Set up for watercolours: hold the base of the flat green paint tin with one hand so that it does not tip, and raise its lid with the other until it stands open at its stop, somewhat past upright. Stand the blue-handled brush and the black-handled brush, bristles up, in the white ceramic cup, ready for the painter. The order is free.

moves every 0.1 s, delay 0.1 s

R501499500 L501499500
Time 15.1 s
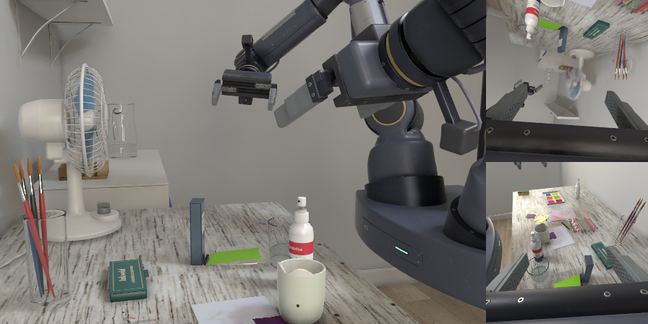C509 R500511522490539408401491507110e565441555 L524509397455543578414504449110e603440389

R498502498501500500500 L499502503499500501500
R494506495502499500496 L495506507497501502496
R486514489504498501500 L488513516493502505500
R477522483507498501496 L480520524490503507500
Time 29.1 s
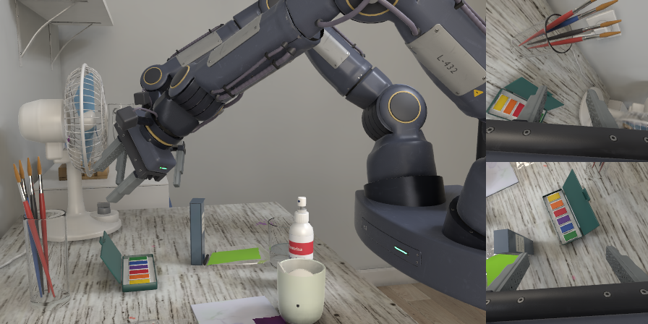C509 R453550504495587450400500509108e522460536 L442541458430566525455431557055e539468399

R528465532 L488486489483511502500
R528465533 L489485489483512502493
R527465532 L489485489484512501500
R526466531 L488485489484511501493
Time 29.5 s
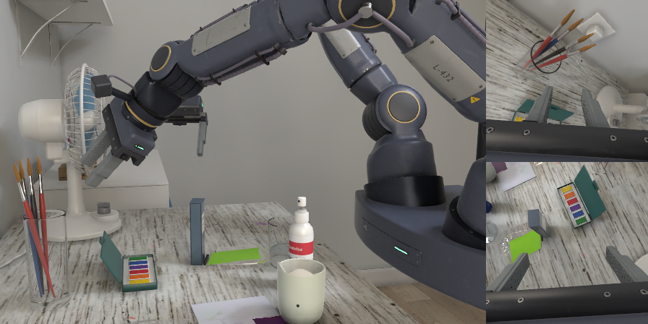C509 R464536518495587450400500509108e535450543 L437536453432571520467446578040e537471397

R526467531 L487485489484511502500
R521474525 L488485490484511502493
R515480518 L488484488483512502500
R509489508 L488485489484511502492
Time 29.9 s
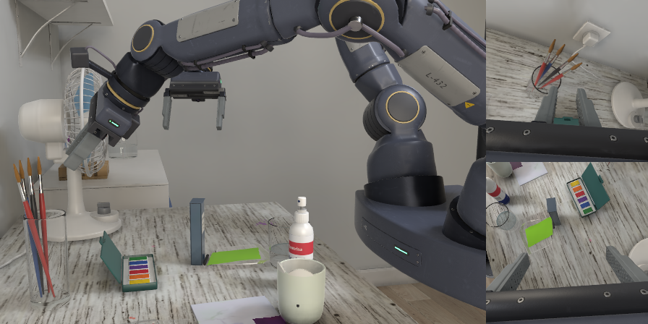C509 R473524529495587450400500509108e548444547 L431530449433573514481465592026e535474397

L488485488484511502500
R502499500 L488484489484511502494
L489485489484511502500
L491487491487509501500
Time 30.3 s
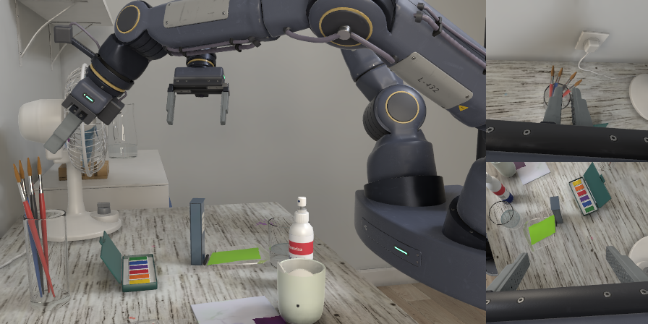C509 R475522531496587450400500509108e550444548 L426524444433574508497487599012e533476400

L494491493491506501500
L497494496495503501500
L499497498
L500499499499500500503
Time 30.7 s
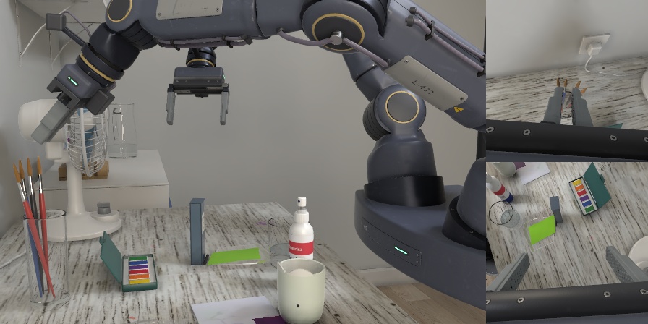C509 R475522531496587450400500509108e550444548 L423521442433574504505499600012e532477402

hold
L502499500
hold
L502499499500500500503
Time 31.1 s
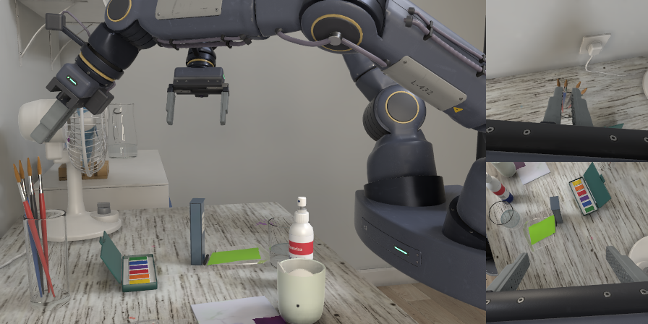C509 R475522531496587450400500509108e550444548 L423521442433575504505499600015e532477403

L501499499500500500495
hold
hold
hold
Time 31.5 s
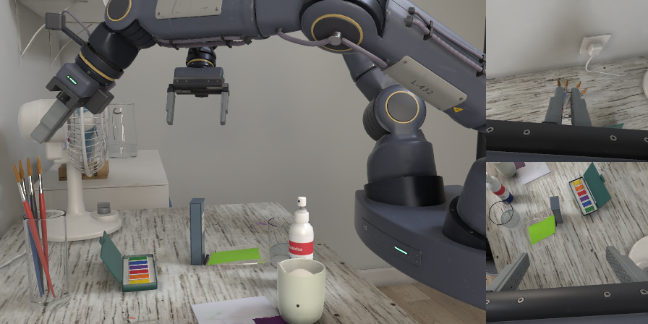C509 R475522531496587450400500509108e550444548 L423521442434575504505500600010e532477403

L495499500
L489500501
L483503502
L482505502
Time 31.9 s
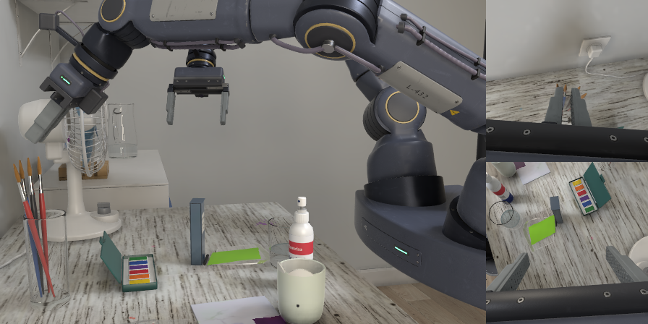C509 R475522531496587450400500509108e550444548 L420521442434575504505499600010e530479405

L486510501
L493514500
L498517499
L501518500
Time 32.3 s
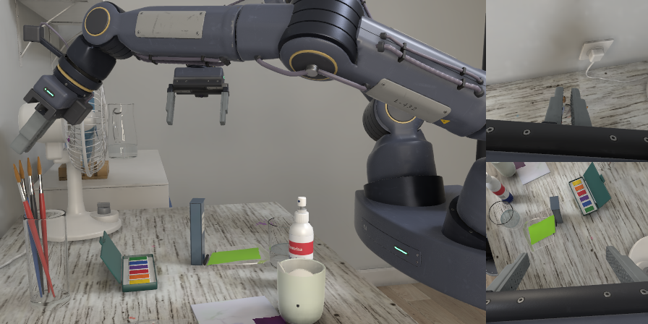C509 R475522531496587450400500509108e550444548 L414526443434575504505500600010e526485410

L502519499
L502521499
L503524499
L503524500
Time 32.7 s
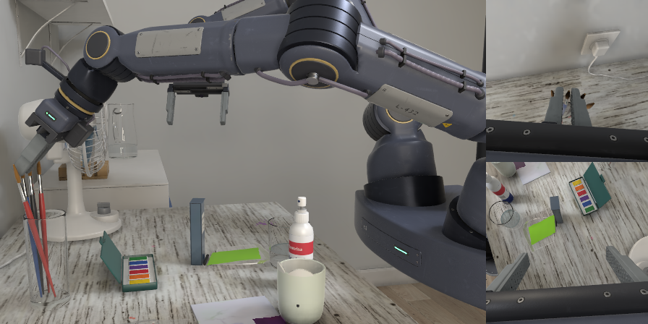C509 R475522531496587450400500509108e550444548 L414534443433575504505500600010e525487409

L503520499499500501500
L502514498
L502507499
hold
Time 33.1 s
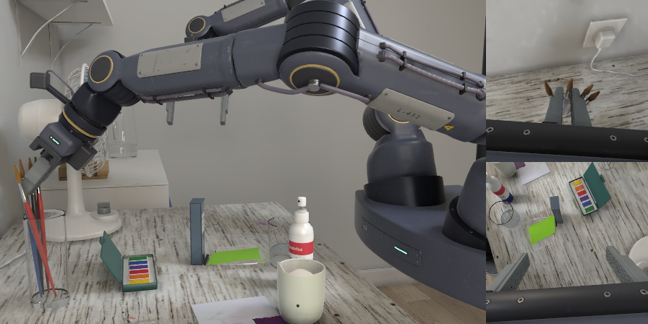C509 R475522531496587450400500509108e550444548 L415542443433574503505500600010e525489407

hold
L501499500500500500490
hold
hold
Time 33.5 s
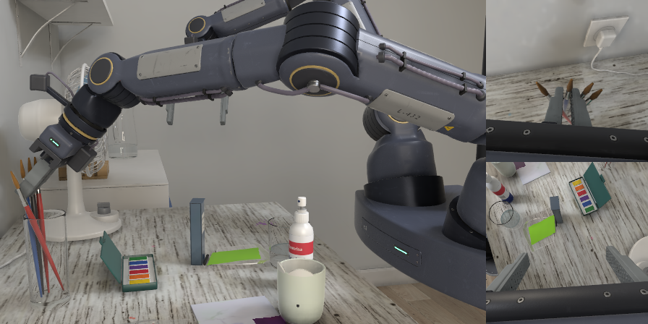C509 R475522531496587450400500509108e550444548 L415542443433574503505501600009e525490407

hold
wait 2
L502494499
L502489499
L502480500
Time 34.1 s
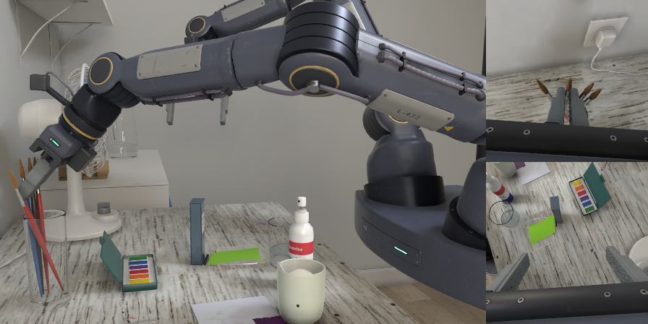C509 R475522531496587450400500509108e550444548 L415542443433574503505501600006e525489407

L501473500
L501463500
L501458500
L501452501
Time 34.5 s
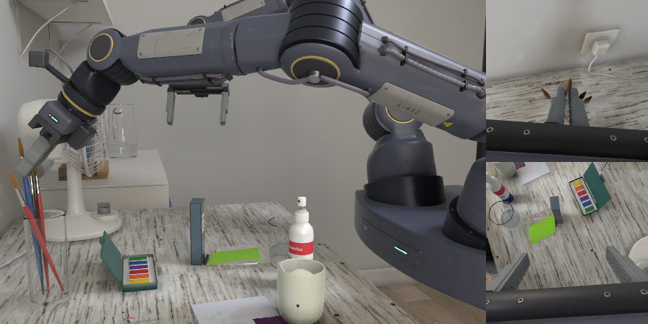C509 R475522531496587450400500509108e550444548 L415532443433574503505501600006e526486408

L502451501
L502451500
L502456499
L501467500500500500500
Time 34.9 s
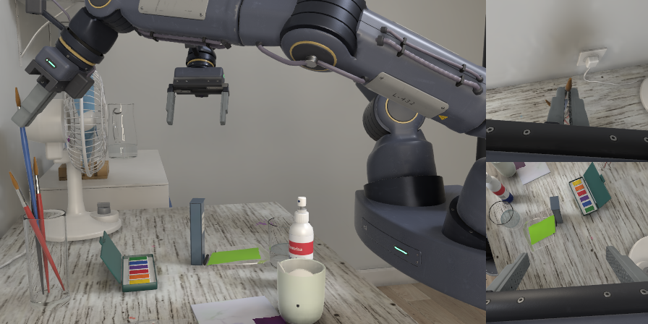C509 R475522531496587450400500509108e550444548 L415510444433574503505500600006e527481416

L501480500
L501491500
hold
L502499499
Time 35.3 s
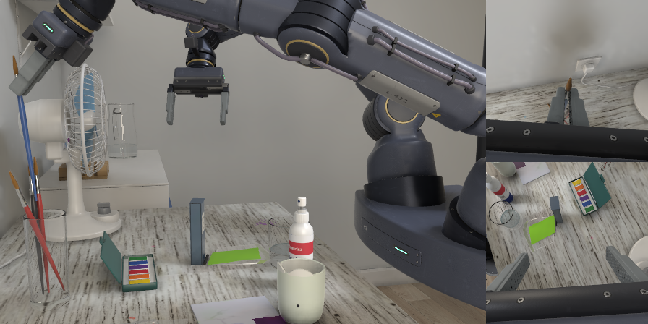C509 R475522531496587450400500509108e550444548 L415503444433574503505501600006e527481420

hold
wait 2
L502500499
L503500499
hold
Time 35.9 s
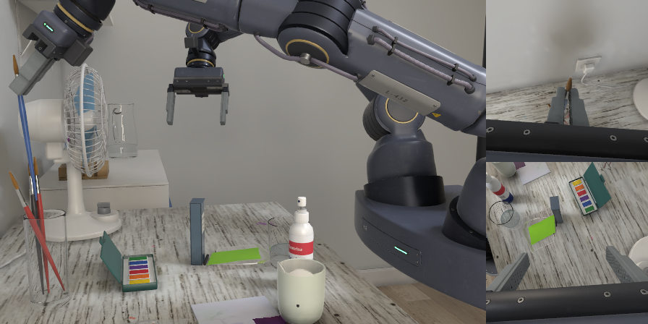C509 R475522531496587450400500509108e550444548 L415503444433574503505501600006e527481420

hold
hold
L508500498
L516501496500499499500
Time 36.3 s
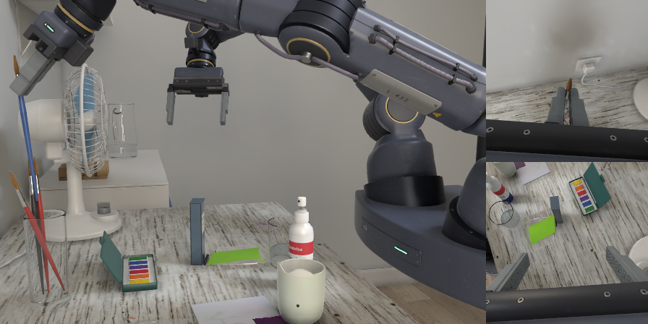C509 R475522531496587450400500509108e550444548 L415503444433574503505501600006e527480419

L529503493500498497500
L541506493501498496500e522473463
L549508491501497495500e529470463
L554509490501497495500
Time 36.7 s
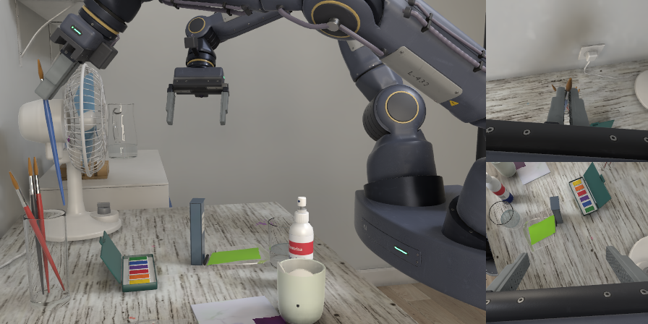C509 R475522531496587450400500509108e550444548 L428505442435576501503500600006e533472407

L555510490500497494500
L555510491500497494500
R501499500 L554509491500496494500
L554509491501496495500
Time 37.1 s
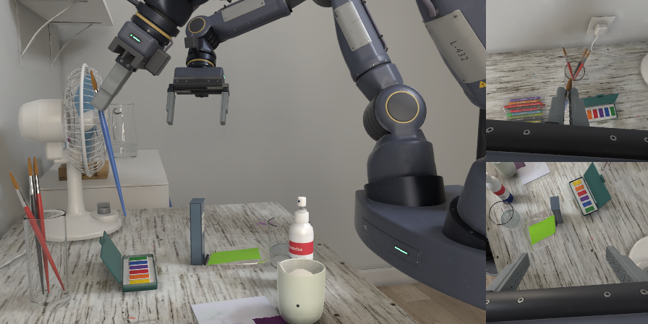C509 R475522531496587450400500509108e550444548 L452509437442581498497500600006e550459392

L555509491501497495500
L555509491501497494500
L554508492500497494500
L553508492500497494500
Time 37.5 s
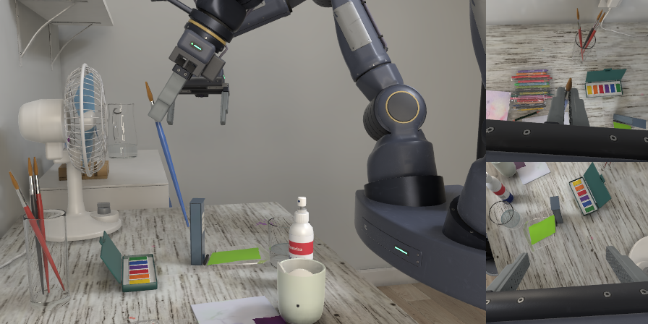C509 R475522531496587450400500509108e550444548 L471513434447585497493499600006e561453388

L554508492500497495500
L552509492501496495500
L550510492501496495500
L545510493500497495500
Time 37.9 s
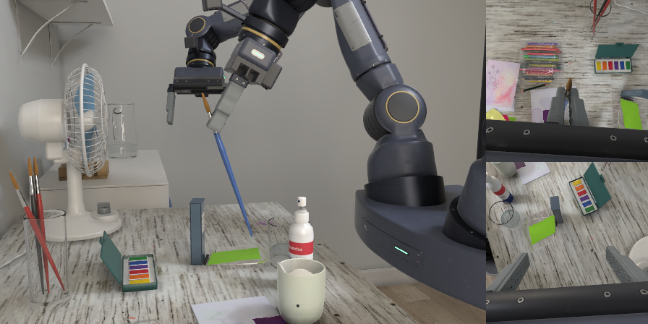C509 R475522531496587450400500509108e550444548 L493517431453588494487500599006e577446386

L533507495500498496500
L523505497500499497500
L512502498
hold
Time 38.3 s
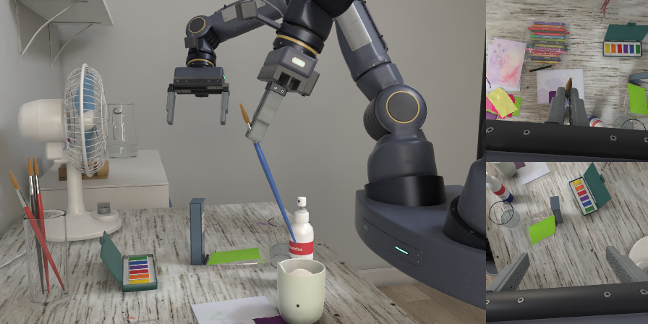C509 R475522531496587450400500509108e550444548 L505520429457590493485500599006e588443386

hold
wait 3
L500499500
hold
hold
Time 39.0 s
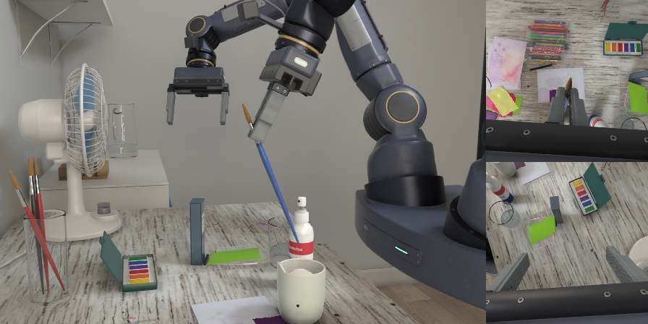C509 R475522531496587450400500509108e550444548 L505520429458590493485500599006e588442387

L501500500
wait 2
L501504500501500499500
L501511500
L500522499500500497500
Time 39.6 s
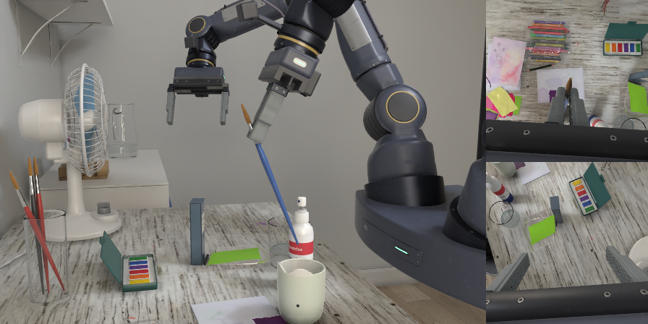C509 R475522531496587450400500509108e550444548 L505520429458590493485500599006e588443386

L500530499500500496500
L500534500501500495500
L501533500501500495500
L502530500501500496500
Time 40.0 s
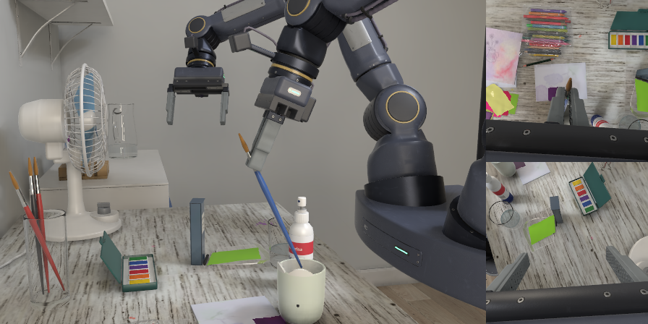C509 R475522531496587450400500509108e550444548 L504534429464593494485500599006e577447384

L503528500501500496500
L503525500501500496500
L503523500500500497500
L502517500500500498500
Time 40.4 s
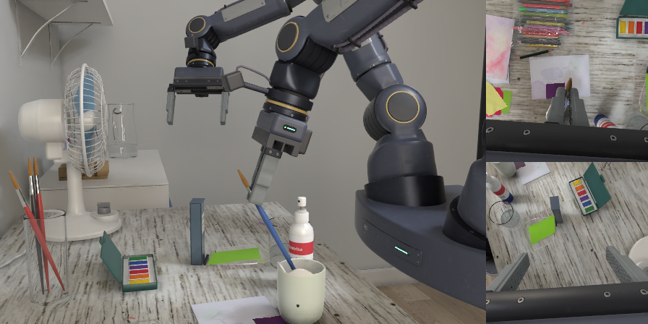C509 R475522531496587450400500509108e550444548 L505544429469595495485500599006e571450383

L502511500500500498518
L502504500
hold
hold
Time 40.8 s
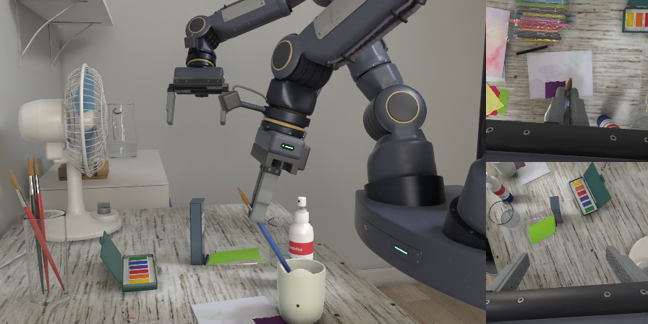C509 R475522531496587450400500509108e550444548 L505549429472596495485500599006e567452382

hold
hold
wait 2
L502494500
L503487500
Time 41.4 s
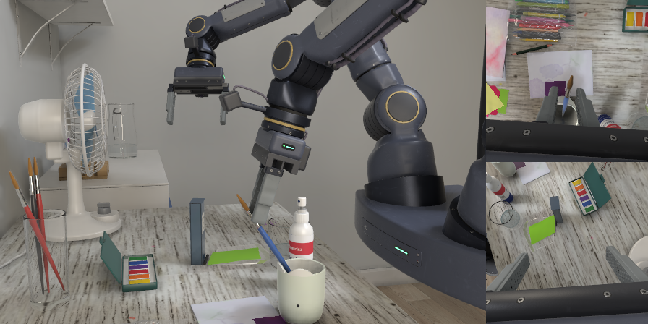C509 R475522531496587450400500509108e550444548 L505549429472596495485500599024e568452382

L504475501
L503468502501499501500
L493468503502498502500
L480473505502497504497
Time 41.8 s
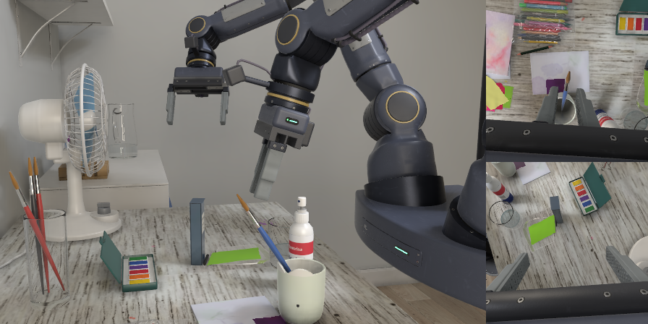C509 R475522531496587450400500509108e550444548 L506539430471595496484499599024e573449383

L463481507503496505500
L452488509505495507500
L446492510506495508500
L446492510505495509495
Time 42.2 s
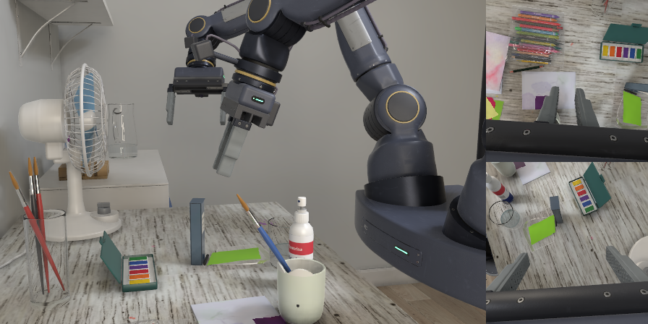C509 R474522531496587450400500509108e550444548 L490532433464593499478493597021e568451384

L445492510505495509500
L445492510505495509500
L446492510505494509500
L445492510506494509497
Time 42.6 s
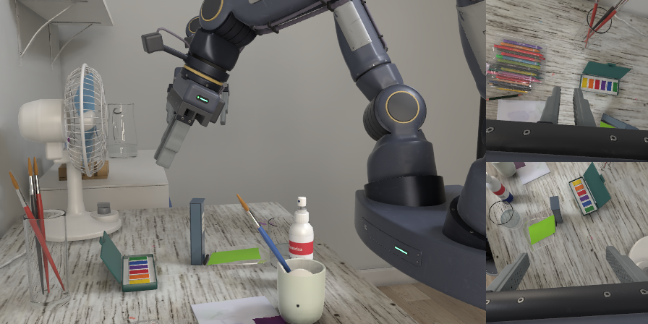C509 R475522531496587450400500509108e550444548 L467529437454589502473483595017e555458387

L444491510506494509500
L444491509505495509500e471519520
L445491510505495509500
L445491509505494509496
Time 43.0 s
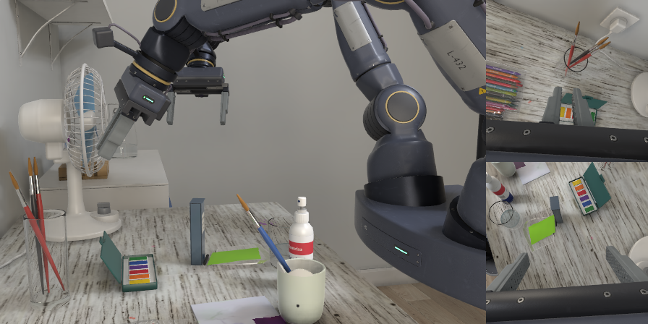C509 R475522531496587450400500509108e550444548 L445526441444583505468473591014e543465393

L447492509505494509500
L451492508505495508500
L465494506504497506500
L478495504502498504500
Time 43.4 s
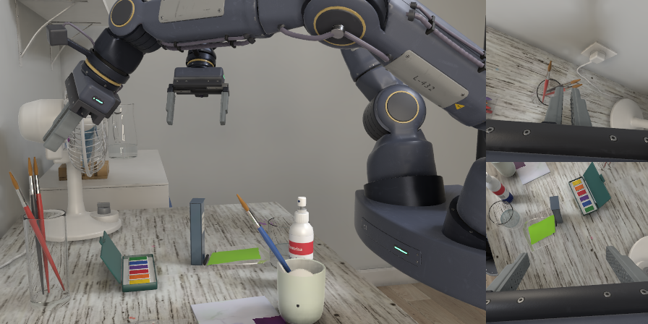C509 R475522531496587450400500509108e550443548 L424523444436576506464463586010e532475403

L489496502501499503500
hold
hold
hold
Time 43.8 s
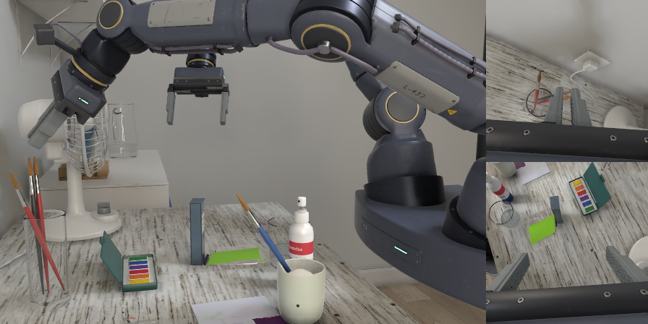C509 R475522531496587450400500509108e550443548 L419522445433574506464461585010e529479408

hold
L497502500
L491505500
L486509501
L484511502499500500500
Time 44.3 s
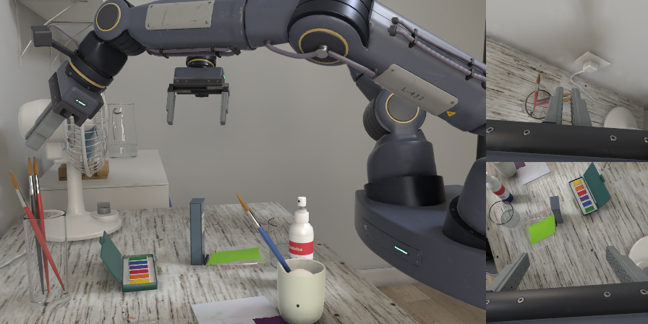C509 R475522531496587450400500509108e550443548 L417523445433574506464461585010e528481409

L489511503
L496508503
L502505502500500501500
L505504503
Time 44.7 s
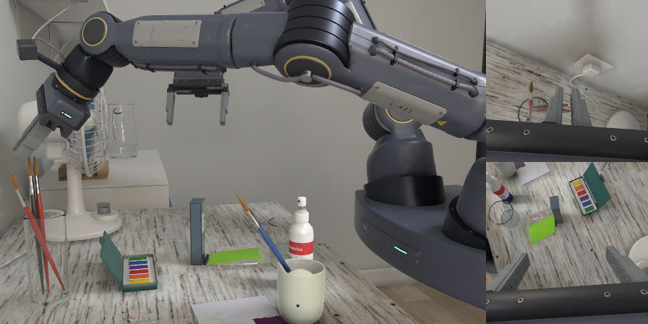C509 R474522531496587450400500509108e550443548 L412528447434575505464462585010e524487414

L506503502
hold
L503500500499502500500
L501499499497504500500
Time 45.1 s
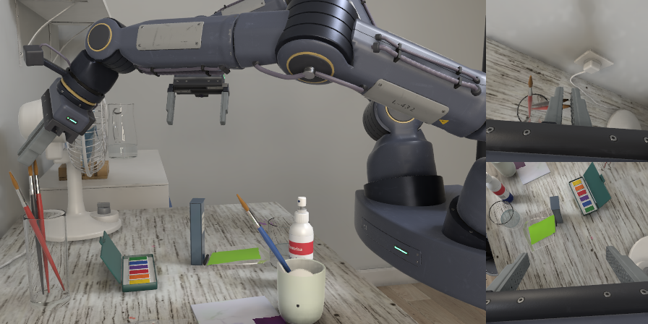C509 R475522531496587450400500509108e550443548 L414530448433574505464462585010e525486413

L501500498494508501500
L501500497491511501500
L501499496490513501500
L501499496491513501500
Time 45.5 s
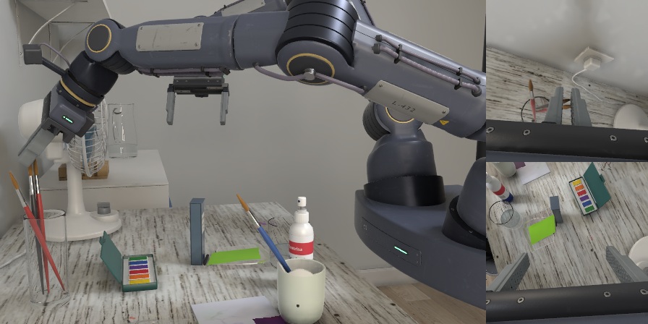C509 R475522531496587450400500509108e550443548 L414530447433574506473469591010e525486412

L501500496493510501500
L501499498495507501500
hold
hold
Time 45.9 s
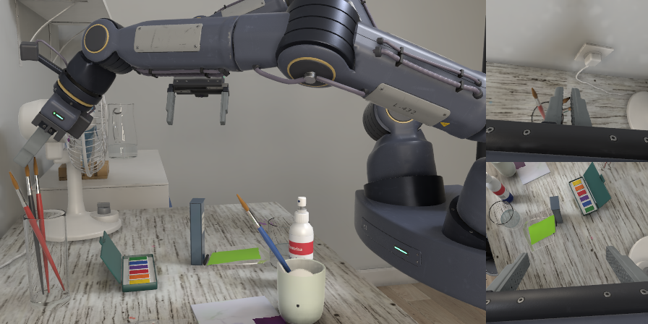C509 R475522531496587450400500509108e550443548 L413530446433574508488478597010e525487411

hold
L501499498498502500500
L501499498495506501500
L501499498493510501500
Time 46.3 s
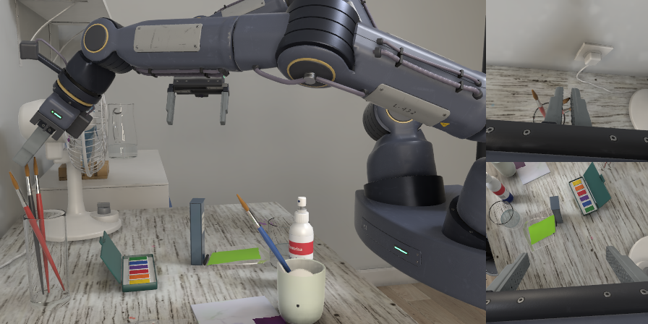C509 R475522531496587450400500509108e550443548 L413530446433574508490481598010e525487411

L501500497491512501500
L501501496490513501500
L501503496490513501500
L503509497493509501500
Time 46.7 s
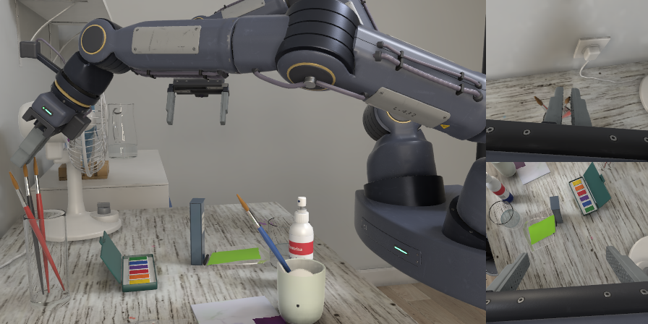C509 R475522531496587450400500509108e550443548 L413530445434574510507494600010e525488409

L504516499496505501500
L505521499
L505522499
L504518499
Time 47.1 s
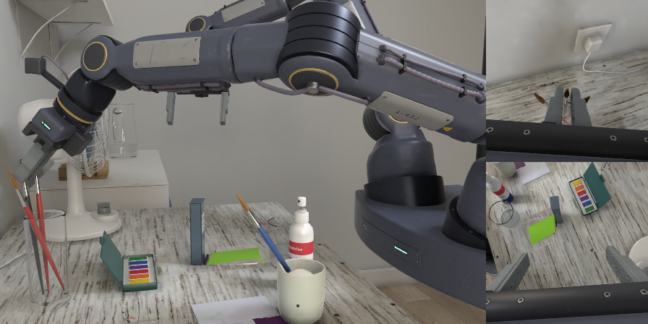C509 R475522531496587450400500509108e550443548 L414538445434574510514499599010e525490407

L503513500
hold
L502502500
hold
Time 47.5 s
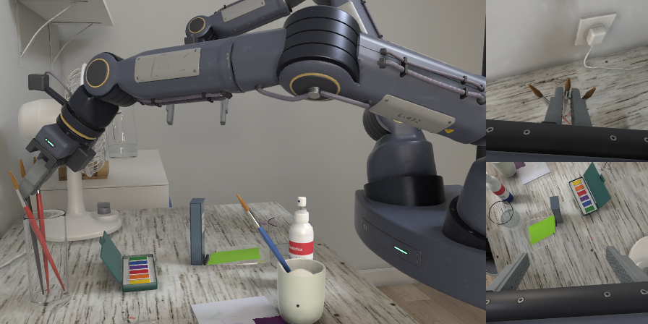C509 R475522531496587450400500509108e550443548 L415542445434574510514499599010e525491405

L501499499500500500490
hold
hold
L502499500
hold
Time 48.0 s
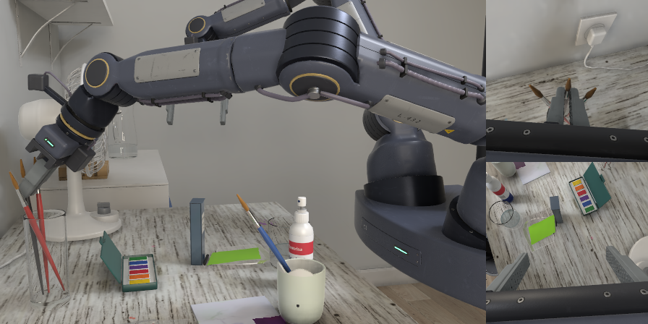C509 R475522531496587450400500509108e550443548 L415542445434574510514499599006e524491405

hold
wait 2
L501495499
L501489499
L502480500
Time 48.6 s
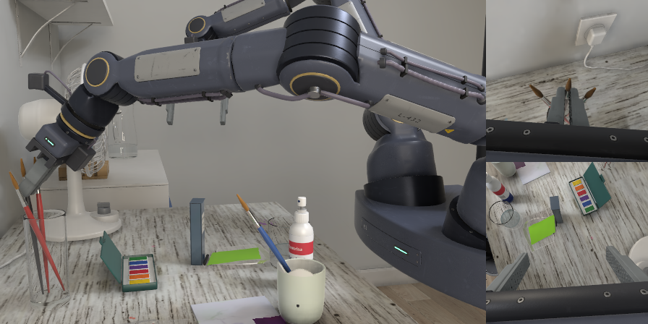C509 R475522531496587450400500509108e550443548 L415541445434574510514499599006e525491405

L502472500
L502463499
L502458499
L502452499
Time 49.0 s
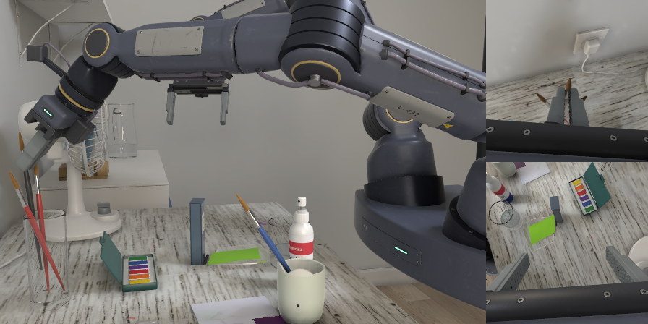C509 R475522531496587450400500509108e550443548 L415530445434574510514499599006e526488406

L502449499
L502452499
L502457499
L502467499
